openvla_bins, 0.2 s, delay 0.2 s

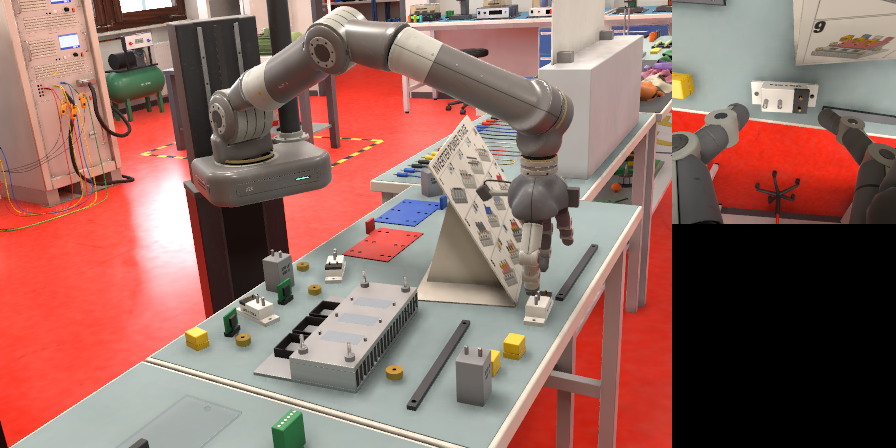R 348 80 1248, 8 94 34, 43 -34 84, 71, tips 0 -48 176, 30 124 157, 0 46 178, -30 125 157. Base. Camera 606, -8 -94 -34

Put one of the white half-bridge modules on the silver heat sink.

130 147 135 128 128 128 117 128 128 128 128 128 128 128 128 128 128 128 128 128 128 128
